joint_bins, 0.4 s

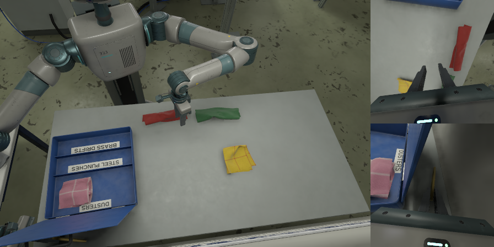R joints 65 62 -80 48 141 -62 -97, 702 -561 899, 44 60 -67, 85 -51 10, 12. L joints 99 39 -87 126 96 -93 -3, 493 147 1093, 9 0 -100, -100 0 -9, 40. Torso joints 755. Base. Camera 940 -90 2045, -39 23 -89, 45 89 4

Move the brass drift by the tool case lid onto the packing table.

131 131 128 134 125 128 133 0 128 128 128 129 128 128 128 81 128 128 128 128
